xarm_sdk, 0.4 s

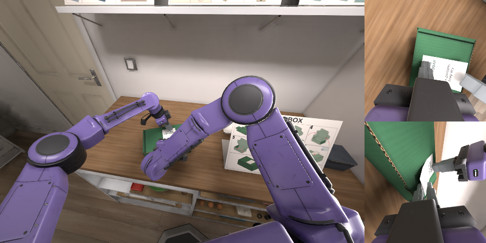R 506 -36 109, 80 -33 -50, 53 1 85, 12. L 610 -46 97, 1 -37 -93, -100 -2 0, 0. Base. Head -12 44. Camera 130 -17 607, 70 -15 -69, -21 -98 0
right.set_servo_cartesian([505.9, -36.4, 108.6, 120.4, 10.4, 73.7])
right.set_gripper_position(111)
left.set_servo_cartesian([610.1, -46.1, 96.8, 180.0, -21.9, -89.0])
left.set_gripper_position(0)
base.move(0.0, 0.0, 0.0)
head.move(-12.0, 43.9)

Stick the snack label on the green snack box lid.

right.set_servo_cartesian([447.8, -37.2, 76.8, 120.5, 10.5, 73.7])
left.set_servo_cartesian([610.1, -46.0, 94.3, 179.8, -21.9, -88.9])
left.set_gripper_position(1)
